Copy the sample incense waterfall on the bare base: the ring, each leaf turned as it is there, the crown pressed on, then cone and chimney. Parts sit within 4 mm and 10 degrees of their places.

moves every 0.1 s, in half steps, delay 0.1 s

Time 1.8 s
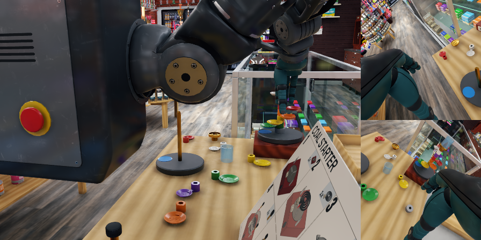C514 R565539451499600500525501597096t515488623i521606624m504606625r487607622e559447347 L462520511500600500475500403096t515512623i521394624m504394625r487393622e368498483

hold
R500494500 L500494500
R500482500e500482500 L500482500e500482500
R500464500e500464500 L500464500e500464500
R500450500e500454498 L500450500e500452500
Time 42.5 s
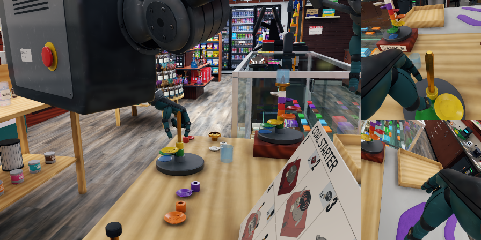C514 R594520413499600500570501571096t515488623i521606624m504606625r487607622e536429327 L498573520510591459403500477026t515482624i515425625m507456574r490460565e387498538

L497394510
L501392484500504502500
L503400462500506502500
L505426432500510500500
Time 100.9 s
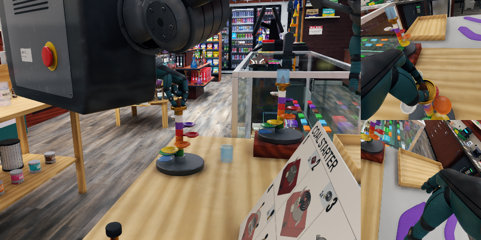C514 R594520413499600500570501571096t515488623i521606624m504606625r487607622e536429327 L499547513512592462404501473004t516467624i516440625m507454562r490457556e383481538

Lt500495499i500504499
Lt500501500i501500500
Lt500503500i501498499
Lt500503500i500497500
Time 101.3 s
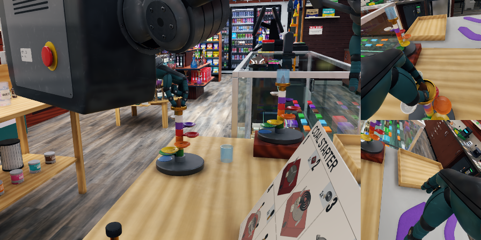C514 R594520413499600500570501571096t515488623i521606624m504606625r487607622e536428327 L499547513512592462404502473006t516468624i516439625m507455562r490457556e383481538

Lt500502500
Lt500502500m500501502r500501502
L500488502t500503500i500498500m500502506r500501505
L500468504i499498500m500502507r500503506
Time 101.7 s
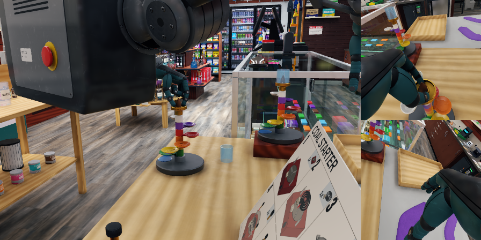C514 R594520413499600500570501571096t515488623i521606624m504606625r487607622e536428327 L499547513512592462404501473010t516470624i516436625m507455563r490457557e383481538

L504450520502502500500t499514500i499486500m500501507r500502507
L513440545504506502500t499519500i499481500m500500505
L523446572504510502500m500500504r500500503
L531460593506514502500t500508500r500500502
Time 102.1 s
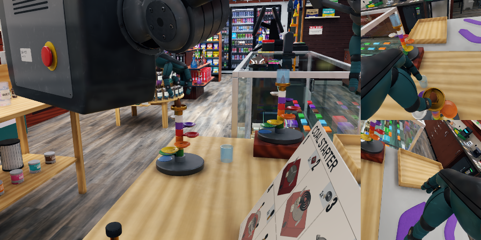C514 R594520413499600500570501571096t515488623i521606624m504606625r487607622e536428327 L501536520510593464403501475032t515486624i515420625m507457572r490460564e383479537

L540478601508518503500m500500502e557486520
L548492602508520501500e572488524
L559520573510522501500e579494522
L564558529512524501500e587510521
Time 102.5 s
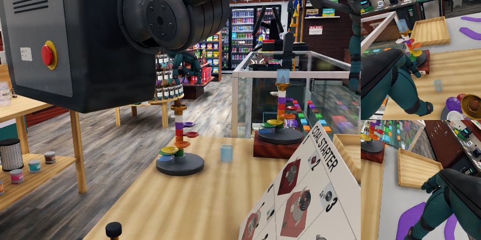C514 R594520413499600500570501571096t515488623i521606624m504606625r487607622e536428327 L509533540505594467401501488039t515490624i515416625m507457574r490460566e393476541

L563584485512522501500e583520516
L559590460510520501500e577526512
Re500502498 L554592450508518499500e572526507
L552592448508516499500
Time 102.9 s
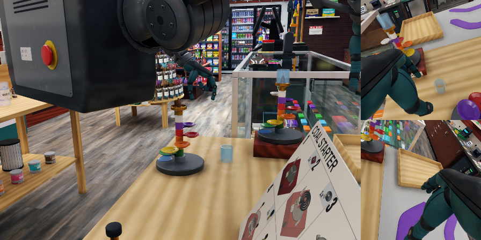C514 R594520413499600500570501571096t515488623i521606624m504606625r487607622e536428328 L524552536499597475400501506039t515490624i515416625m507457574r490460566e415481544

L552594450508516499500
L554594454508516499500
L555594468508516499500
L554590480508514499500e571552483
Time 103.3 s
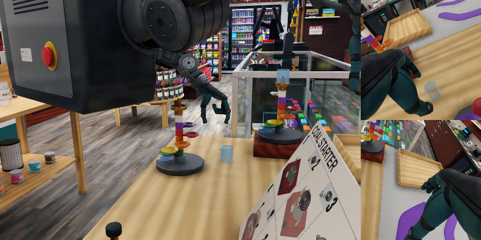C514 R594520413499600500570501571096t515488623i521606624m504606625r487607622e536428327 L533569528497598480401500516039t515490624i515416625m507457574r490460566e426488544

L545574491506512498500e559546482
Re500500500 L534552499504508498500e543536483
L518528503502506498500
L508510503502502498500
